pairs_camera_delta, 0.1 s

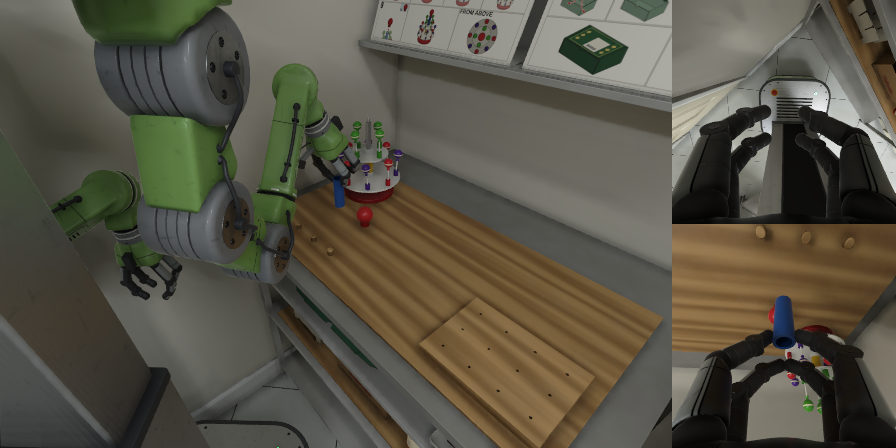R 16 -116 881, 35 53 77, -70 -39 59, 19, tips 18 -17 146, 18 18 146, -18 7 142, -18 -5 142. L -394 143 837, 5 80 60, 100 -1 -7, 29, tips 18 23 147, 18 -22 146, -18 -22 146, -18 23 146. Base. Camera 619, -6 -80 -60

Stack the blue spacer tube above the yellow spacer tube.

R: position x=+11 y=-47 z=+11 rotation rx=+0.1 ry=-5.3 rz=-4.0 grip=-15 thumb thumb_x=+0 thumb_y=+12 thumb_z=-5 index index_x=+0 index_y=-16 index_z=-6 middle middle_x=+0 middle_y=-6 middle_z=-2 ring ring_x=+0 ring_y=+6 ring_z=-2 | L: position x=+0 y=+0 z=+0 grip=+1 thumb thumb_x=+0 thumb_y=+1 thumb_z=+0 index index_x=+0 index_y=+0 index_z=+1 middle middle_x=+0 middle_y=+0 middle_z=+1 ring ring_x=+0 ring_y=+0 ring_z=+1 | base forward=+0 left=+0 turn_left=+0.0
